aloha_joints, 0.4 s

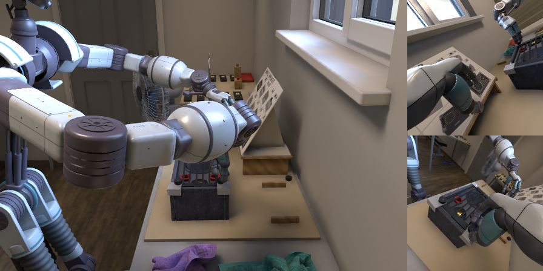R joints 90 44 -90 94 117 -64 -67, 634 -87 1023, 0 4 -100, -30 95 4, 28, tips 21 34 153, 34 83 155, 9 82 154. L joints 59 74 -62 99 134 -27 -65, 680 355 1034, 32 -35 -88, -58 67 -47, 58, tips 22 -18 153, 34 -97 155, 9 -97 155. Torso joints 551. Base. Camera 606 -1193 1588, -2 93 -37, 100 1 -3
[1.023, 1.295, -1.084, 1.731, 2.331, -0.478, -1.133, 0.49, 0.022, -0.018, 0.153, 0.034, -0.097, 0.155, 0.009, -0.097, 0.155, 1.573, 0.761, -1.563, 1.638, 2.045, -1.118, -1.174, 0.23, 0.021, 0.034, 0.153, 0.034, 0.083, 0.155, 0.009, 0.082, 0.154, 0.551, 0.000, 0.000, 0.000]

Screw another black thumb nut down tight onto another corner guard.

[1.023, 1.297, -1.083, 1.733, 2.333, -0.477, -1.134, 0.49, 0.021, -0.018, 0.153, 0.034, -0.097, 0.155, 0.009, -0.097, 0.155, 1.617, 0.529, -1.607, 1.388, 2.102, -1.666, -1.904, 0.24, 0.021, 0.034, 0.153, 0.034, 0.083, 0.154, 0.009, 0.082, 0.154, 0.551, 0.000, 0.000, 0.000]
